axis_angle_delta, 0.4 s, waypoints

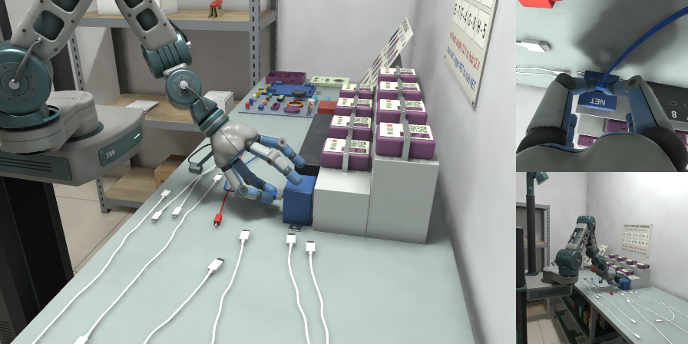R 546 -21 855, 71 -3 -71, 41 83 38, 87, tips 0 -23 158, 15 0 155, 0 83 158, -87 0 158. Base. Camera 743 -795 1276, -26 86 -44, 96 28 -1

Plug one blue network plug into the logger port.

position: -2.6 -0.1 0.0; gripper: 7.2; thumb: 0.0 1.4 -0.6; index: -1.5 -0.1 -0.8; middle: 0.0 0.0 0.0; ring: 0.0 0.0 0.1
base: 0.0 0.0 0.0
